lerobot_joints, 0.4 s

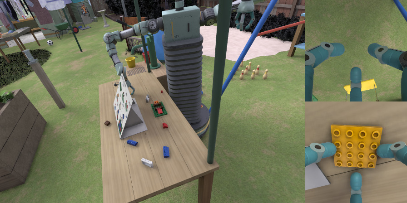R joints 24 88 -78 107 -128 47 49, 228 -520 13, 0 -1 -100, -87 49 -1, 56, tips 0 -39 141, 33 22 141, -26 15 139. L joints 148 72 -115 125 -108 133 -148, 306 358 469, 0 0 -100, -88 -47 0, 40, tips 0 28 147, 24 -14 147, -24 -14 147. Torso joints 421. Base. Camera 1417 -140 802, -79 -12 -60, -2 99 -16
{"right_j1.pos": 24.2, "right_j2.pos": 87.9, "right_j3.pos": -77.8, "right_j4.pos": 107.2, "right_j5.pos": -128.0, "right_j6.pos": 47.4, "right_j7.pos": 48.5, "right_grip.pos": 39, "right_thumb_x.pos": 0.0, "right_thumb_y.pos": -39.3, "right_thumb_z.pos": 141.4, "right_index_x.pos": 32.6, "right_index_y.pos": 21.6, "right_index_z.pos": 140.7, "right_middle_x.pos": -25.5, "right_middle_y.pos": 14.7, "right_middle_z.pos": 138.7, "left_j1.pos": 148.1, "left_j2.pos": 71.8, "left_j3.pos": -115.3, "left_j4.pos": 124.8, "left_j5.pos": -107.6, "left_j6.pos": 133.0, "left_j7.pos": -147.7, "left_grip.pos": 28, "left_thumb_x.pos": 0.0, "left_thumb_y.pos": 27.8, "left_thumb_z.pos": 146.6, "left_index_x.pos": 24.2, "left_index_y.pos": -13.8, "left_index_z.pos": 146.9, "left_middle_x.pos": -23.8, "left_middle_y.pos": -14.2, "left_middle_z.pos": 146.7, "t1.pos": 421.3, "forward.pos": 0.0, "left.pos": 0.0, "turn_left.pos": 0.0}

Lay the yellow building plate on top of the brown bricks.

{"right_j1.pos": 24.7, "right_j2.pos": 92.8, "right_j3.pos": -76.8, "right_j4.pos": 123.6, "right_j5.pos": -138.1, "right_j6.pos": 54.9, "right_j7.pos": 71.9, "right_grip.pos": 29, "right_thumb_x.pos": 0.0, "right_thumb_y.pos": -32.8, "right_thumb_z.pos": 139.8, "right_index_x.pos": 26.4, "right_index_y.pos": 13.3, "right_index_z.pos": 138.2, "right_middle_x.pos": -25.6, "right_middle_y.pos": 14.7, "right_middle_z.pos": 138.6, "left_j1.pos": 148.1, "left_j2.pos": 71.9, "left_j3.pos": -115.2, "left_j4.pos": 124.9, "left_j5.pos": -107.6, "left_j6.pos": 133.0, "left_j7.pos": -147.7, "left_grip.pos": 28, "left_thumb_x.pos": 0.0, "left_thumb_y.pos": 27.8, "left_thumb_z.pos": 146.6, "left_index_x.pos": 25.0, "left_index_y.pos": -14.0, "left_index_z.pos": 147.7, "left_middle_x.pos": -23.5, "left_middle_y.pos": -13.9, "left_middle_z.pos": 146.8, "t1.pos": 421.4, "forward.pos": -0.1, "left.pos": 0.0, "turn_left.pos": 0.0}
